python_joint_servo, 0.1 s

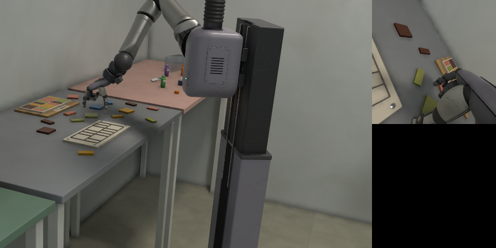R joints 154 56 -13 132 23 35 -68, 403 -288 60, 0 0 -100, 98 -20 0, 45, tips 13 0 105, 12 79 106, 5 37 63, -8 34 56. Torso joints 769. Base. Camera 471 1589 605, -21 -93 -30, -98 19 9
arm.servo_j([2.686, 0.970, -0.234, 2.306, 0.407, 0.607, -1.181])
arm.gripper.move(0.045)
arm.move_thumb(0.013, 0.000, 0.105)
arm.move_index(0.012, 0.079, 0.106)
arm.move_middle(0.005, 0.037, 0.063)
arm.move_ring(-0.008, 0.034, 0.056)
torso.move(0.769)
base.move(0.000, 0.000, 0.000)

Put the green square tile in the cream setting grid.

arm.servo_j([2.714, 1.031, -0.360, 2.133, 0.260, 0.353, -1.267])
arm.move_thumb(0.013, 0.000, 0.104)
